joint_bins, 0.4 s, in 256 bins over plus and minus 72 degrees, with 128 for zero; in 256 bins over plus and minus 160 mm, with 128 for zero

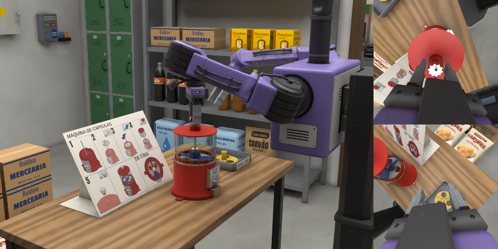R joints 123 70 56 106 -50 -62 -8, 553 -265 1046, 36 45 -82, 78 -63 0, 60. L joints 113 20 74 94 -40 -97 -37, 476 16 1036, 0 0 -100, -70 71 0, 47. Torso joints 770. Base. Camera -351 1366 1420, 52 -82 -25, -84 -54 0

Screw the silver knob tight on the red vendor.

128 128 128 128 128 128 128 162 143 122 112 128 137 143 195 128 127 128 128 128
